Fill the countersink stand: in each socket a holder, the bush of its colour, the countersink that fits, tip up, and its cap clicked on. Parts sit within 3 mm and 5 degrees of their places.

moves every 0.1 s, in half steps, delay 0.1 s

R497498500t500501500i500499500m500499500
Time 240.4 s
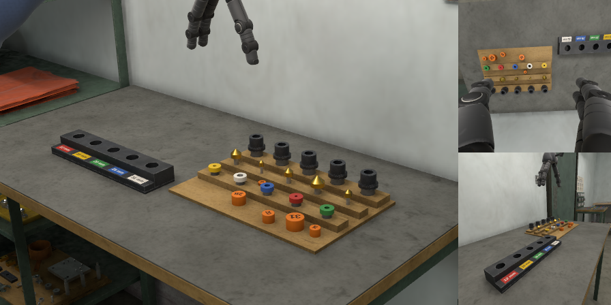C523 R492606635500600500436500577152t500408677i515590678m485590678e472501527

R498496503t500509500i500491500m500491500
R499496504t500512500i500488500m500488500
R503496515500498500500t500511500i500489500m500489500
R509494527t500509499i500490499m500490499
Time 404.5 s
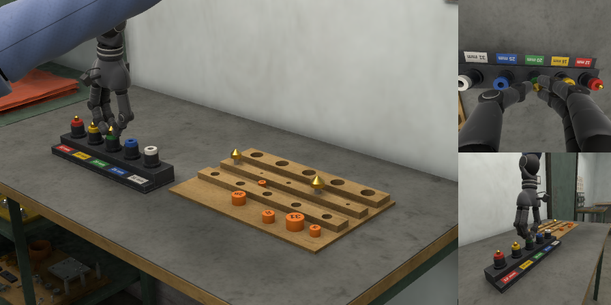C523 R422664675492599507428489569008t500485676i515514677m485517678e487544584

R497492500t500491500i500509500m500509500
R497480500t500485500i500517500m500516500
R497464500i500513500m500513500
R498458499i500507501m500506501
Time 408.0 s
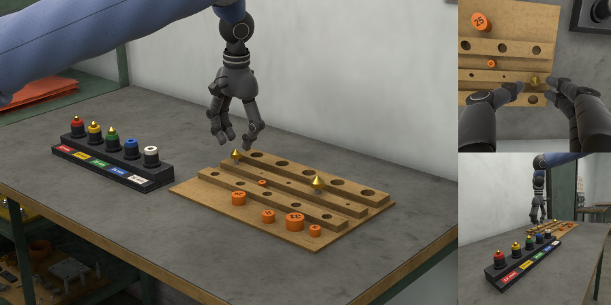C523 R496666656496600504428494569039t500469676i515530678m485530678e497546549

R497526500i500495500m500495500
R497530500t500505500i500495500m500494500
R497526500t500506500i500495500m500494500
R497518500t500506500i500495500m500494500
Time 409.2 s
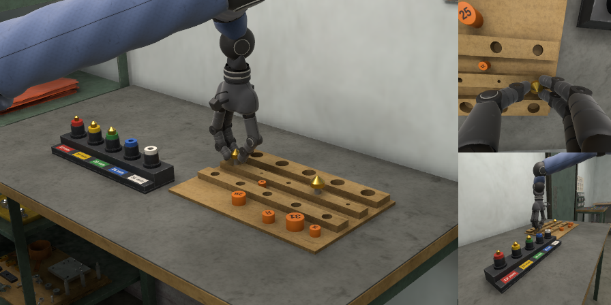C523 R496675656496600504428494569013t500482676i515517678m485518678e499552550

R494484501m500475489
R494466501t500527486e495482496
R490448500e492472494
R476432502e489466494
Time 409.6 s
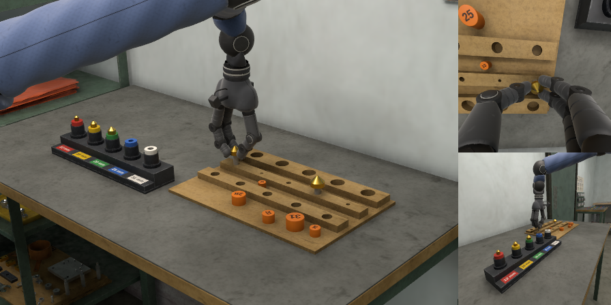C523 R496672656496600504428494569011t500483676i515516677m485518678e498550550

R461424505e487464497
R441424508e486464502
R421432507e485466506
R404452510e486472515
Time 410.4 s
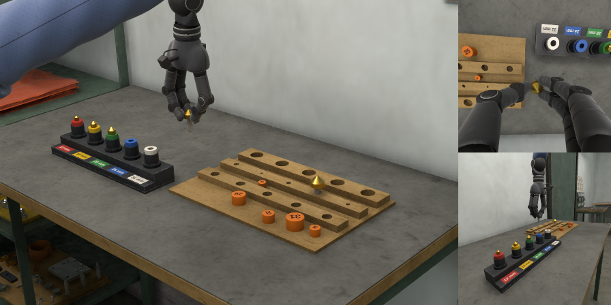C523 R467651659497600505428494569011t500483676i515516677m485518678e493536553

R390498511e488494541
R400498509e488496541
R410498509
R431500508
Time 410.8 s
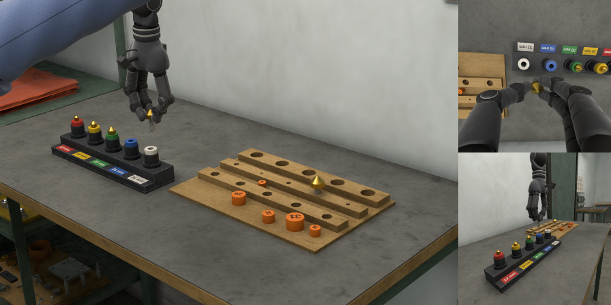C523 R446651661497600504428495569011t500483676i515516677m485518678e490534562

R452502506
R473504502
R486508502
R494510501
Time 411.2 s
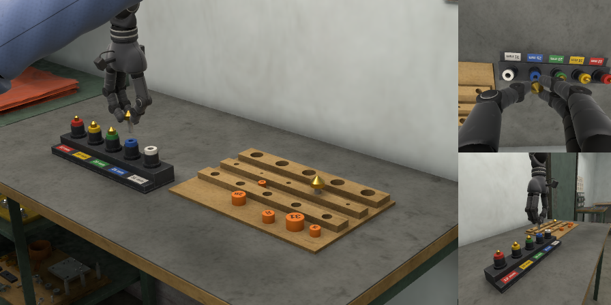C523 R435652663496600504428494569011t500483676i515516677m485518678e488534568

R496510499
R497506500
R497502500
hold
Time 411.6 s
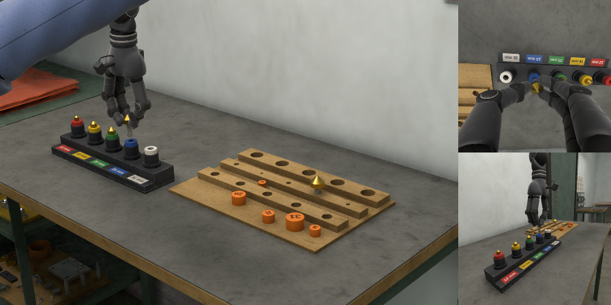C523 R435654663496600504428494569011t500483676i515516677m485518678e489536569

hold
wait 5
R497502500
R499506502
R499508502
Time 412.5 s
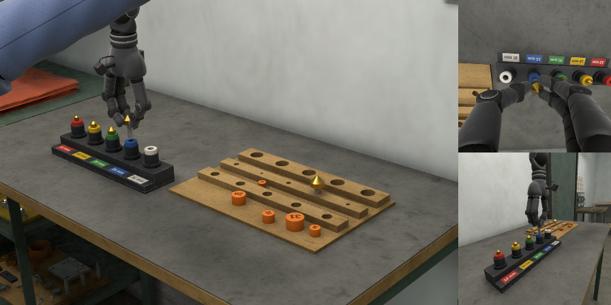C523 R435655663496600504428494569011t500483676i515516677m485518678e489536569

R498508503
R496508502
R497506500t500526487m500474488
R498506499e501502498
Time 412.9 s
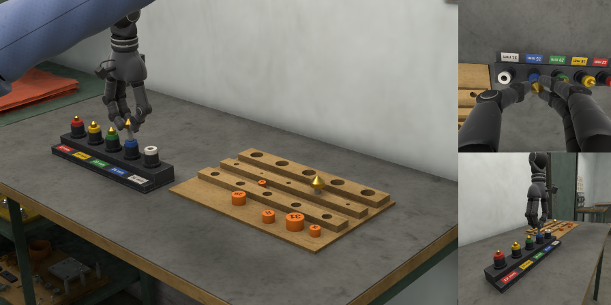C523 R435657663496600504428494569011t500483676i515516677m485518678e489538570

R497506500
hold
hold
hold
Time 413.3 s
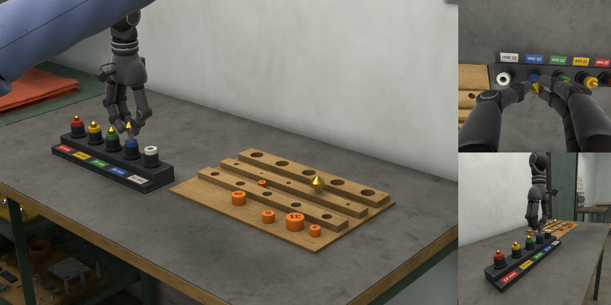C523 R435659663496600504428494569011t500483676i515516677m485518678e489538570

R498502499502500501500
R498510499503500502500
R498518499504500501500
R498522499504500501500
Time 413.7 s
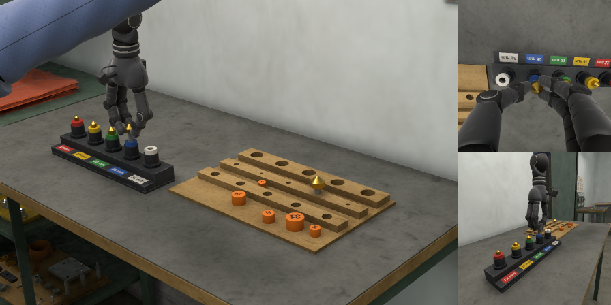C523 R435660663495600506428492569011t500483676i515516677m485518678e490539569

R497520498
R496516499
R497508500
hold
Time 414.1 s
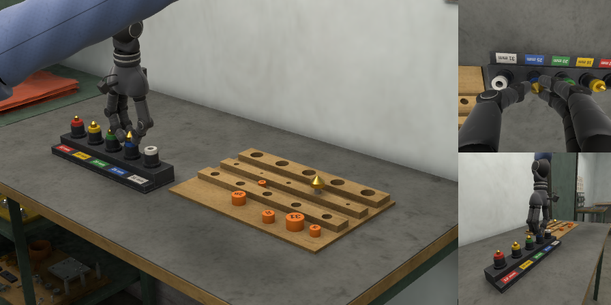C523 R435665663494600507428491569011t500483676i515516677m485518678e492543569

hold
R497498500t500520491i500485494m500480491
Rt500507497i500495498m500493497
Rt500499500i500501500m500501500
R497496500t500498500i500502500m500502500
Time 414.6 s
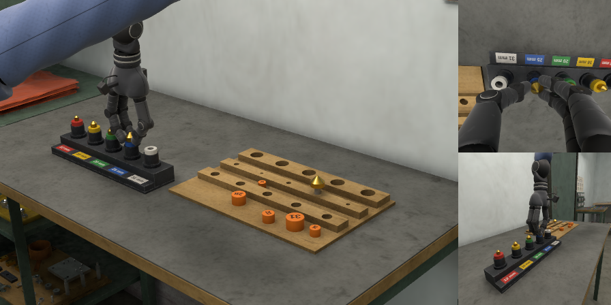C523 R435665663495600507428491569012t500482676i515517677m485518678e492543569

R497492500t500497500i500503500m500503500
R497484500t500497500i500504500m500504500
R497468500t500487500i500513500m500512499
R498454499t500486500i500515500m500513499e494474485
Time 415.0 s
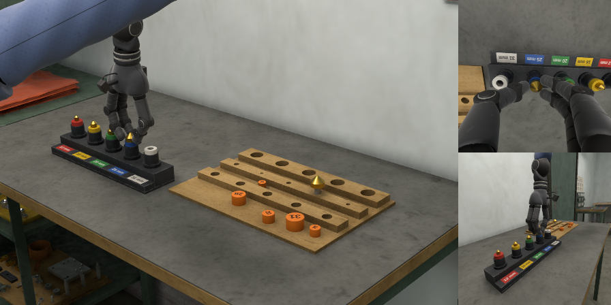C523 R435663663495600507428491569020t500479676i515520677m485522678e492543569

R501454498i500511501m500510500e493472482
R508462496t500495500
R524478488
R543490480
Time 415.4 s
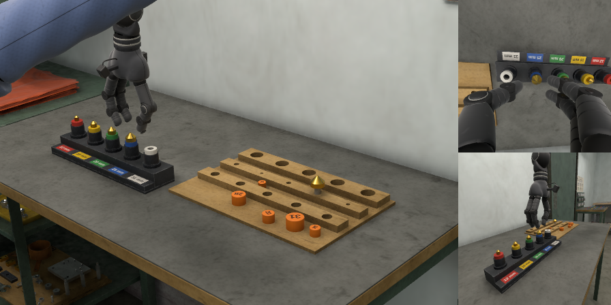C523 R437654662495600507428491569045t500466676i515533678m485533678e490537565

R564498469
R579498463498500499500e516508437
R589498457e515506431
R594496456e514508430
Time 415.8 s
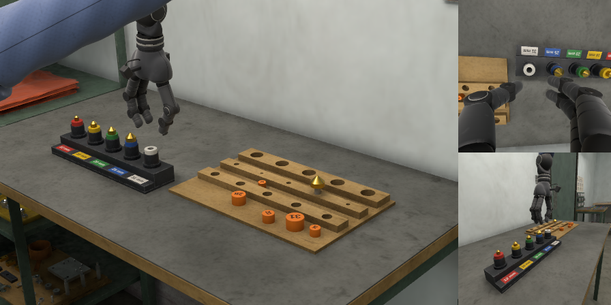C523 R452654655494600507428491569045t500466676i515533678m485534678e493538554

R595496455498500499500e512510429
R598498454e510512432
R598498454
R597496456498500496500
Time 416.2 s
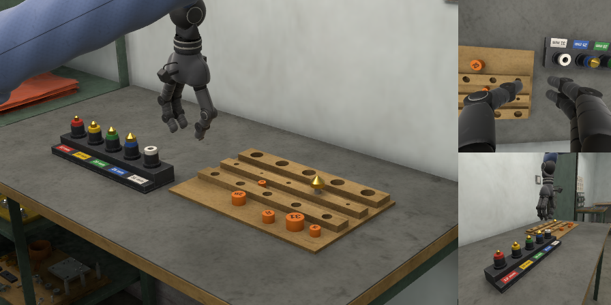C523 R472654645494600506428491569045t500466676i515533678m485534678e496540538

R598498454e505510448
R594496456e503508454
R598496454e501508456
R595496455
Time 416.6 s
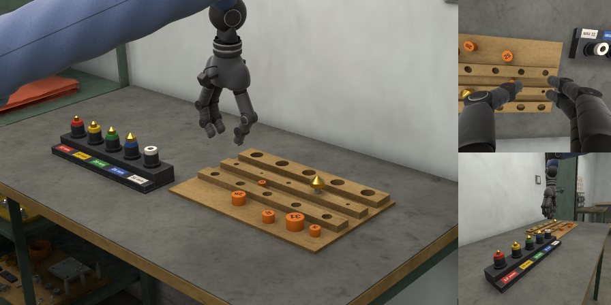C523 R494654636495600506428492569045t500466676i515533678m485534678e497542526

R598498454497502498500
R597496456
R595498455e500506480
R595498455498500496500e499504482
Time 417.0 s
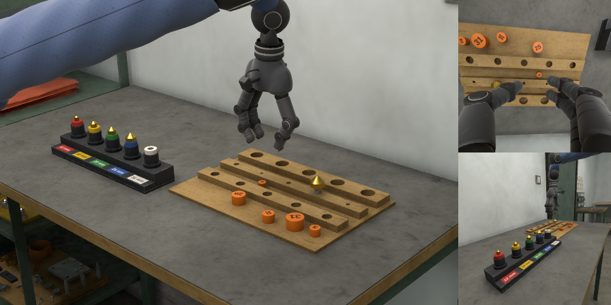C523 R515654626495600505429493570045t500466676i515533678m485534678e497544518

R587496459e501506488
R578498464e503510492
R559504472e504510498
R543514480e505512504
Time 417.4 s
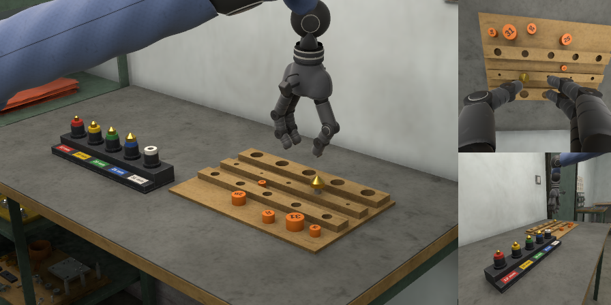C523 R534655617495600504428494569045t500466676i515533678m485534678e497545515

R523524490
R508534496
R500536500
R497532500
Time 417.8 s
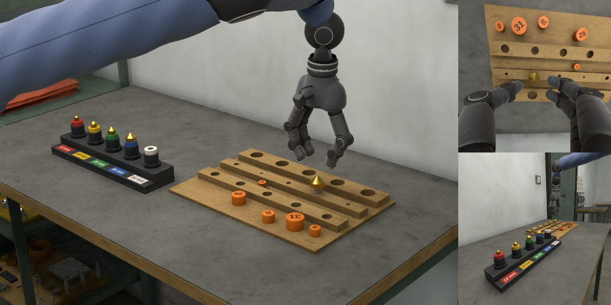C523 R539661615496600504428494569045t500466676i515533678m485534678e498548515

R497518500
R497508500
hold
hold
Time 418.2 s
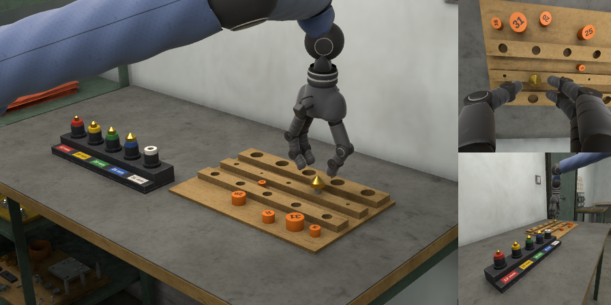C523 R539665615496600504428495569045t500466676i515533678m485534678e499550515

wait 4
R496496499
hold
hold
hold
R497506500t500504501i500494500m500495500
R497516500
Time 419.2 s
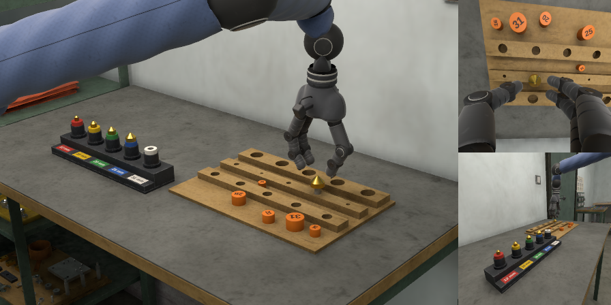C523 R538665615496600504428495569045t500466676i515533678m485534678e499550515

R497528500t500505500i500494500m500495500
R497532500t500506500i500494500m500495500
R496530499t500506500i500494500m500495500
R496522499t500505500i500494500m500495500e504510508
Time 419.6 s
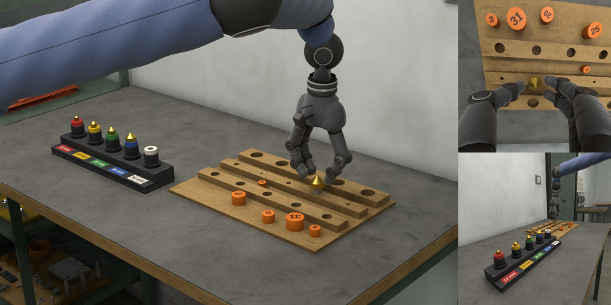C523 R539671615496600504428495569034t500471677i515527678m485528678e500553515

R497510500t500506500i500494500m500495500e502504507
Rt500506500i500494500m500495500e502506504
Rt500501500i500494500m500495500
Rt500506498i500495498m500496499
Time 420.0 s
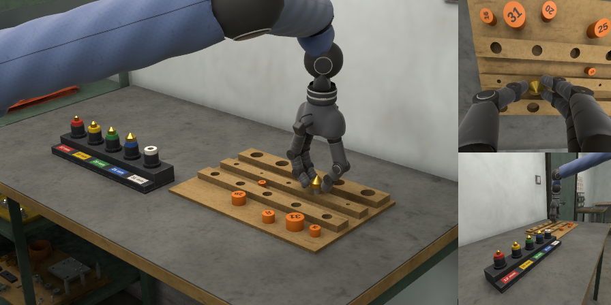C523 R538674615496600504428495569023t500477677i515520679m485523678e500554516

Rt500517493i500488495m500488496
Rt500528487i500481491m500480492
Rt500530485i500479490m500478490
R497492500t500529486i500478491m500476490
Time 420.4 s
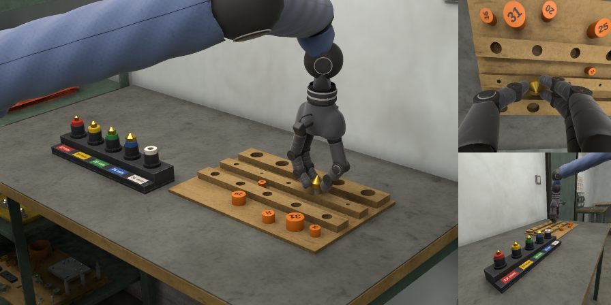C523 R538675615496600504428495569018t500479676i515518678m485522678e500554516

R497484500i500479491
R494464501
R489446501
R477428507
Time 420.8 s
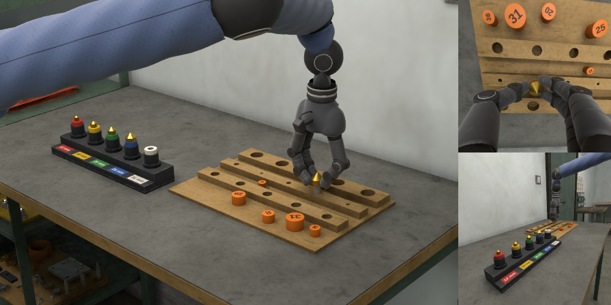C523 R538672615496600504428495569017t500479676i515517677m485522678e500553515

R462422514e489464504
R442424523
R424432530
R408452535
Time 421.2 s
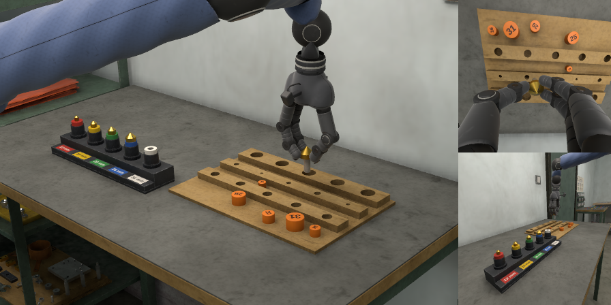C523 R531657618497600505428495570017t500479676i515517677m485522678e497546514

R401472537e496484522
R397488539e498488526
R395494541e500492530
R393496541e502496534
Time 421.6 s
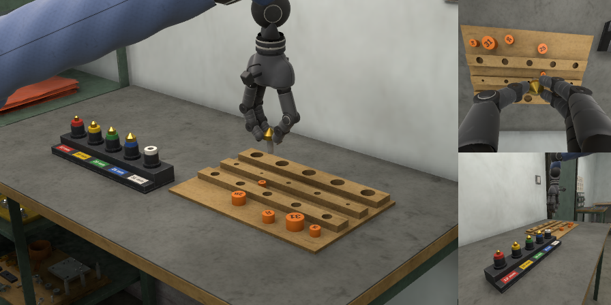C523 R512650625497600504428495570017t500479676i515517677m485522678e496541517

R393496541e501496538
R394498539e500496543
R394498539e500496546
R394498539e499498550
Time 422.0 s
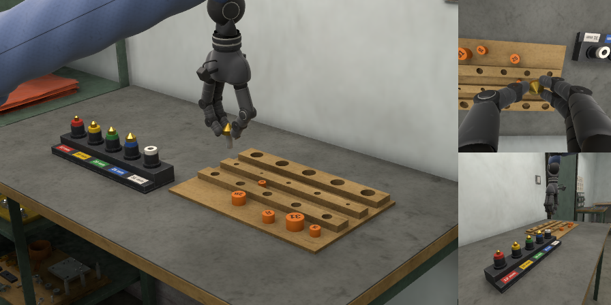C523 R490650634498600504428496570017t500479676i515517677m485522678e495539525

R393496541500498503500e497496553
R395496541e494494556
R400496539e494494556
R405498535e494496556
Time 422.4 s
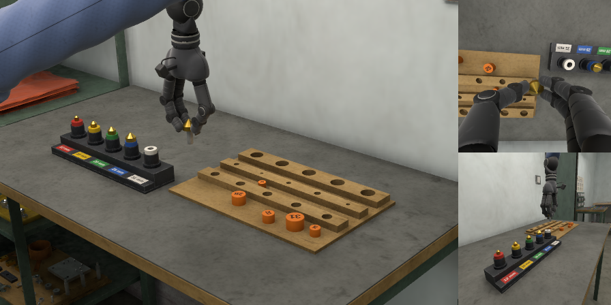C523 R468650642497600504428495569017t500479676i515517677m485522678e494536537

R414498530e494498554
R436498524e495500539
R454500517i500480492m500475490
R471504511
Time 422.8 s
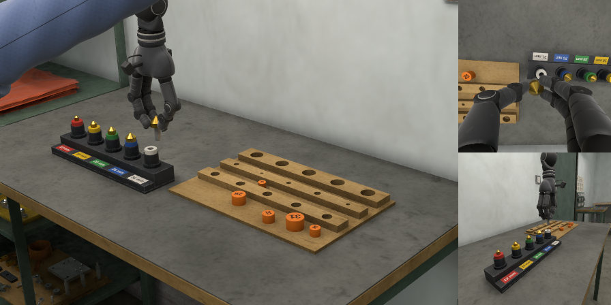C523 R451650649497600503428495569017t500479676i515517677m485522678e492534549

R486508505
R494510501
R497510500
hold
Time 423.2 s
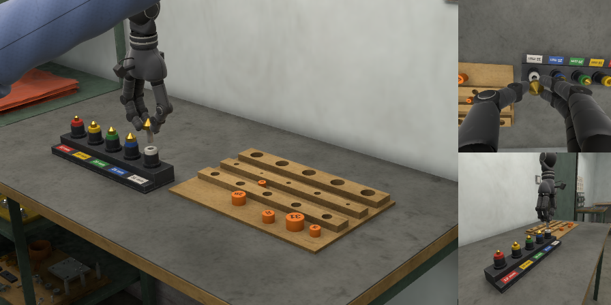C523 R447653650496600504428495569017t500479676i515517677m485522678e492535552

R497502500
hold
hold
hold
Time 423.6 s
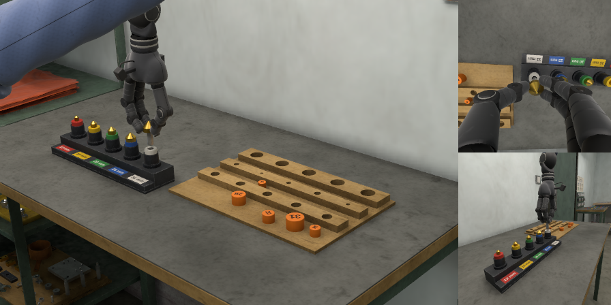C523 R447654650496600504428495569017t500479676i515517677m485522678e493536552

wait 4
R497500500
R494502501
R494506501
R497506500
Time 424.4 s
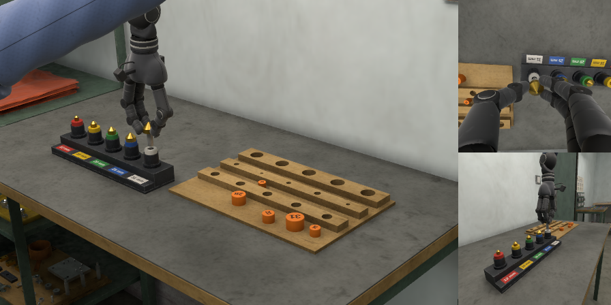C523 R447655650496600504428495569017t500479676i515517677m485522678e493537553

R497506500
R497504500
R497504500m500474489
R497504500
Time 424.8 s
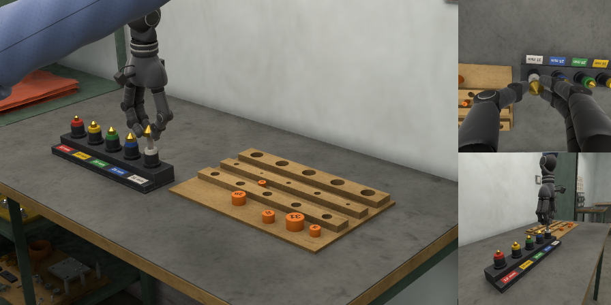C523 R447657650496600504428495569017t500479676i515517677m485522678e493538553

R497502500
hold
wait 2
R496504499501500498500
R497512498504500498500
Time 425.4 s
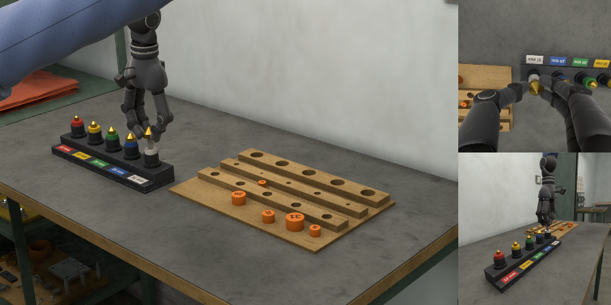C523 R447657650496600504428495569017t500479676i515517677m485522678e494539553

R497520498506500499500
R497524498506500499500e509518492
R498524499
R497518500
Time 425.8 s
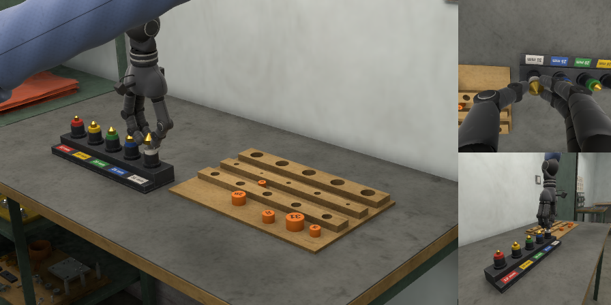C523 R447662650497600507428493569017t500479676i515517677m485522678e495541552

hold
hold
hold
R497498500t500515495i500490497m500486495
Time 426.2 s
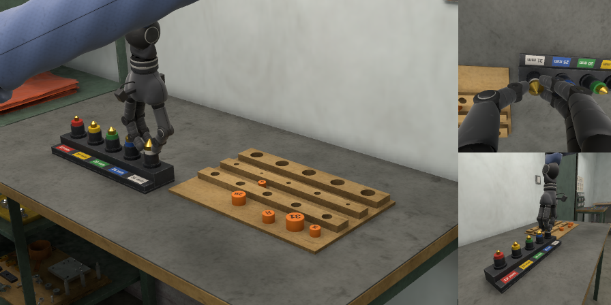C523 R447665650497600507428493569017t500479676i515517677m485522678e496543553

R497500500t500501500i500499500m500499500
Rt500498500i500501500m500501500
R497496500t500497500i500503500m500503500
R497492500t500497500i500504500m500503500
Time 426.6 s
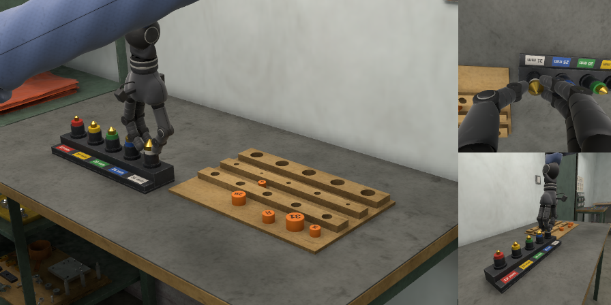C523 R447665650497600507428493569021t500477677i515518678m485524679e496543553

R497484500t500493500i500511500m500507500
R497468500t500492500i500512500m500507500
R498454499t500494500i500508500m500504500
R500452497
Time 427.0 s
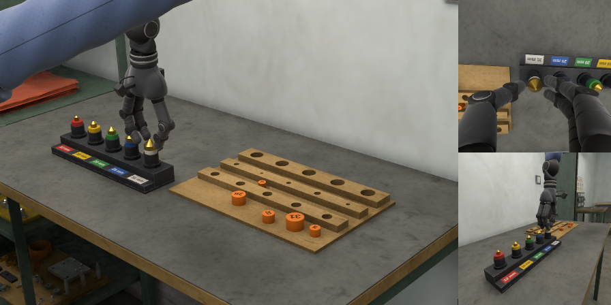C523 R447660650497600508428493569037t500470677i515529678m485530679e495541552

R502458494e492478481
R513472487498502499500
R524486478498506499500
R542496462499508502500
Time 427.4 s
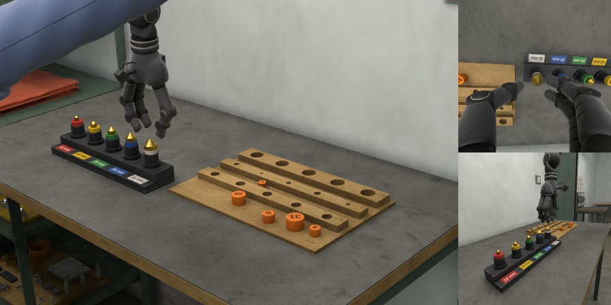C523 R449653648498600507428493570040t500468677i515530678m485531679e494537548

R556498450499510502500e512514426
R569498437498510499500e509512416
R574496431498512499500e507514409
R578496429497514500500e506520406
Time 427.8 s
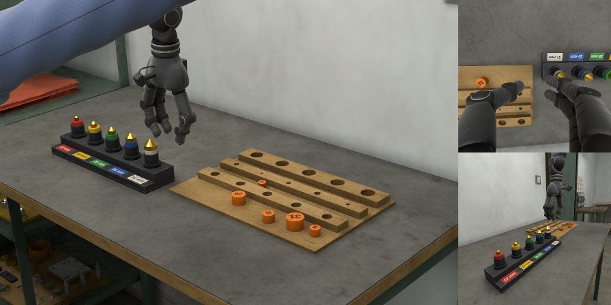C523 R463653636497600507434493574040t500468677i515530678m485531679e496539533

R579498430497514500500e504522410
R581498428498512499500e499522413
R579498427497512498500
R579496427497514498500
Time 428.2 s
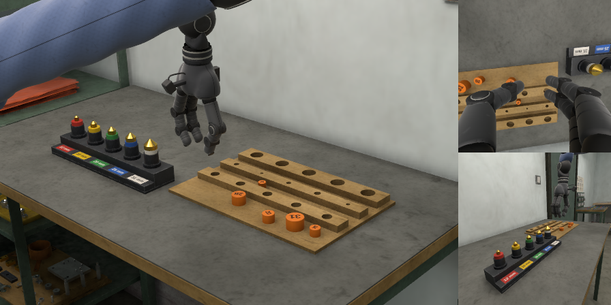C523 R480653621497600506441493580040t500468677i515530678m485531679e496542514

R581496428497514498500e495526425
R578498431498512499500e491522430
R578504431497512498500e490520437
R570514435497512498500e493526447
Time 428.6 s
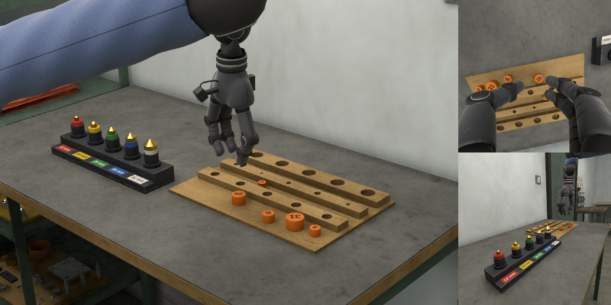C523 R497653606497600506449494586040t500468677i515530678m485531679e494547497

R561526444497512498500e497532458
R549540457498508499500e500534470
R533552470498506499500e503530482
R518558483
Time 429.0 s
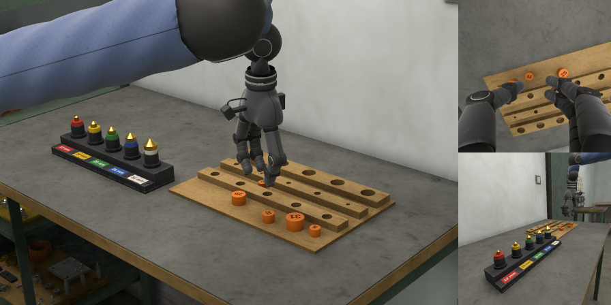C523 R510661595498600505455495589040t500468677i515530678m485531679e493553487

R505554494
R500546497
R498536499
R497520500
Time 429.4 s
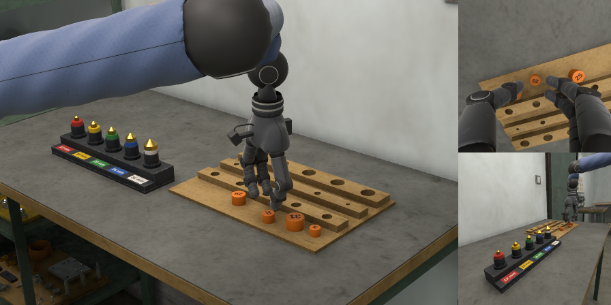C523 R512672593498600504456496590040t500468677i515530678m485531679e495559486

R496508502
hold
R497498500
hold
hold
